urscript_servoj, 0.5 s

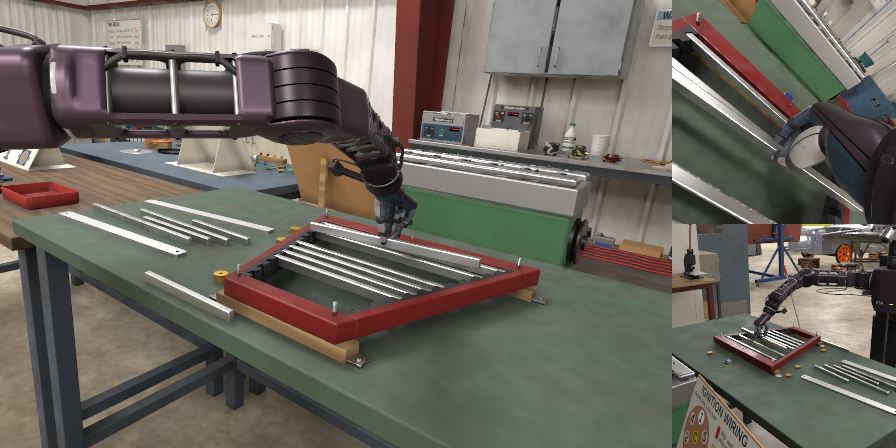R joints 100 58 -120 64 86 -39 29, 608 -440 83, 0 0 -100, 96 -26 0, 7, tips 12 30 105, 20 49 106, 5 50 105, -9 35 47, -18 36 42. Torso joints 652. Base. Camera -213 -643 335, 90 34 -27, 37 -93 7
servoj([1.7389, 1.0053, -2.0880, 1.1208, 1.5076, -0.6768, 0.5064])
rq_move(232)
set_thumb([0.012, 0.030, 0.105])
set_index([0.020, 0.049, 0.106])
set_middle([0.005, 0.050, 0.105])
set_ring([-0.009, 0.035, 0.047])
set_little([-0.018, 0.036, 0.042])
set_torso([0.652])
set_base([0.000, 0.000, 0.0000])

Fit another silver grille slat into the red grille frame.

servoj([1.7167, 1.0093, -2.0889, 1.1287, 1.4856, -0.6554, 0.5713])
rq_move(255)
set_thumb([0.015, 0.045, 0.099])
set_index([0.019, 0.040, 0.103])
set_middle([0.005, 0.044, 0.102])
set_ring([-0.009, 0.036, 0.047])
